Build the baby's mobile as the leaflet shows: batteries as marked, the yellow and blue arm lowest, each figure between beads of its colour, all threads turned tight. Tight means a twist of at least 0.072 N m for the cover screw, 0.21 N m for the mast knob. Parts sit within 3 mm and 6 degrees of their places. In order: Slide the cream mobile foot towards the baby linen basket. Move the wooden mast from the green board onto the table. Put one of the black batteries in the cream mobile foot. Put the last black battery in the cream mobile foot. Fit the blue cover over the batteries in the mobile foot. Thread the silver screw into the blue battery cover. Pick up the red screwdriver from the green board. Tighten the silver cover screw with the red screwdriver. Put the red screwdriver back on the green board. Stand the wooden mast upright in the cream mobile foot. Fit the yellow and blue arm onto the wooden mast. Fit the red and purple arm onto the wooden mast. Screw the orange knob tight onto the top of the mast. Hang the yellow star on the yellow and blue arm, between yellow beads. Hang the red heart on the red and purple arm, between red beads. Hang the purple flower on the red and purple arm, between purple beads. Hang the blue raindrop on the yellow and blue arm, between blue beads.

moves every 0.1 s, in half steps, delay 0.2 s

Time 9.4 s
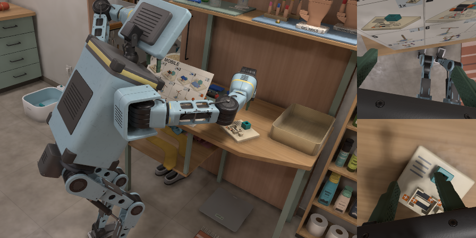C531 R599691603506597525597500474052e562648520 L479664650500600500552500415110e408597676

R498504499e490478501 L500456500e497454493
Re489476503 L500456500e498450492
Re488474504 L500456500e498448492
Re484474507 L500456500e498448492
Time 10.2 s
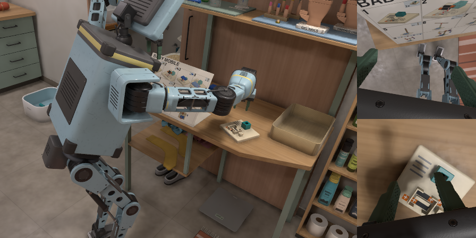C531 R599691603506597525597500474052e558639522 L479646650500600501552500415110e406578673

Re474474519 L500470500e499456490
R498500499e475478517 L500474500e499464490
R498502499e479484515 L500480500e501472491
R502494501e482484514 L500482500e500478493
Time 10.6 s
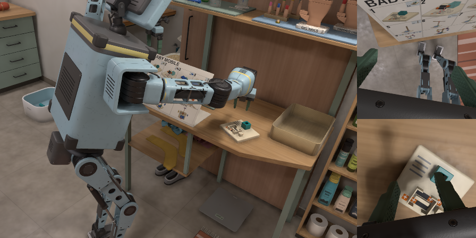C531 R599692603506597525597501474052e551632526 L479638650500600500552500415110e406566670

Re486490510 L500490500e500486496
R500496500 L502494501500500500500e502492497
L501498503499500502500
L500500500
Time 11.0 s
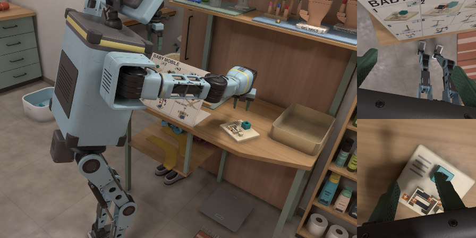C531 R599692603506597525597501474052e548630529 L479635650500600500552500415110e407562669

hold
hold
hold
hold
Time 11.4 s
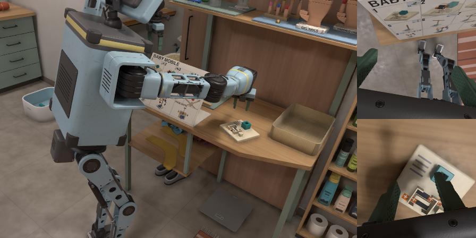C531 R599691603506597525597501474052e548630529 L479635650499600500552500415110e407563669

R501498498
R500498496 B500500502
R502498494 B501500503
R501498491500502500500 B501500504
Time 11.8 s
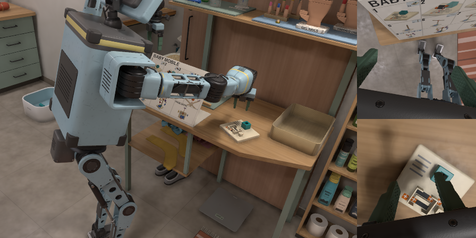C531 R599691603506597525597500474052e548630528 L479635650499600500552500415110e407563669

R502498489 B502500505
R502500485500502500500 B502500506
R502500482501504498500 B502499507
R501500479 B502499507
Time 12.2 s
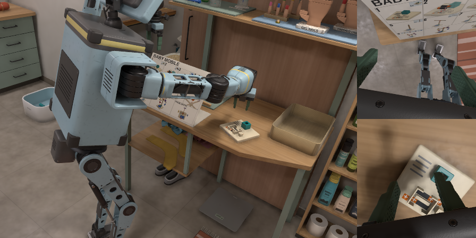C531 R599691603506597525597500475052e550630527 L478635651499600500553500415110e406563669

R503498476500504500500 B503500508
R504498474 B503500510
R502500475500504500500 B503499511
R502500471500504500500 B503499512
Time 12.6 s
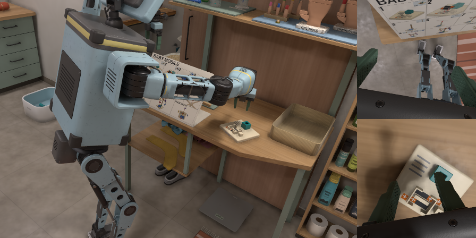C531 R599691603507597525597500474052e555630524 L477635653499600500556500417110e403563668

R502498466500506500500 B504500512
R502498466500506500500 B504500513
R504500467500506500500 B504499514
R505500463500506500500 B504499516
